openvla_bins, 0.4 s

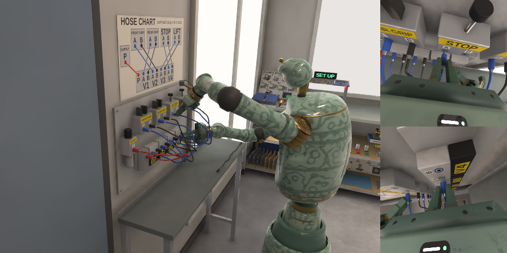R -33 51 1619, -89 14 -42, -3 93 36, 12. L -55 -65 1511, -60 62 51, 44 -27 85, 12. Base. Camera 773, 3 -95 -32

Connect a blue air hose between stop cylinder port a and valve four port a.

123 128 130 128 128 128 0 122 127 130 128 128 128 0 128 128 128
